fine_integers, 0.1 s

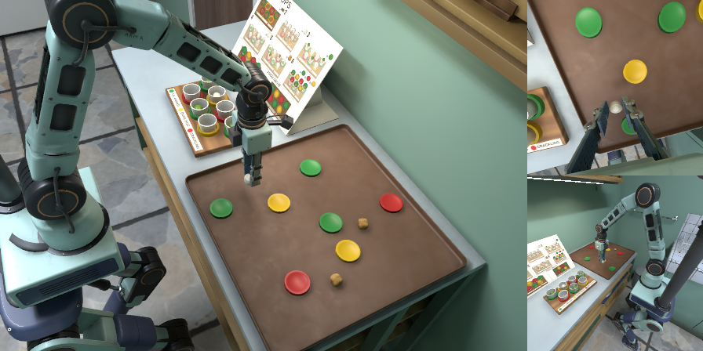R 458 -10 80, 2 0 -100, -4 -100 0, 30. Base. Camera 135 -652 918, 31 57 -76, 89 -45 4
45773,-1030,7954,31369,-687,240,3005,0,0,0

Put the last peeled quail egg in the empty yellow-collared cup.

45609,2073,11428,31391,-682,83,2619,1,-2,0
